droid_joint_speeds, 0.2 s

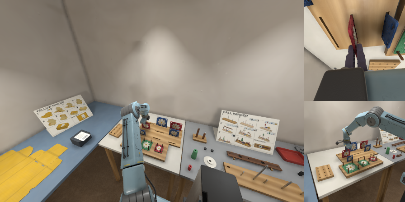R joints 55 67 -29 64 16 60 78, 306 -632 102, 1 -9 -100, 0 100 -9, 6. Torso joints 584. Base. Camera -29 99 817, 30 -82 -50, -94 -34 0

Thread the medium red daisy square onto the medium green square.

[-0.03, -0.13, -0.04, 0.04, -0.11, 0.11, -0.08, 1.00, 0.000, 0.000, 0.000, 0.00]
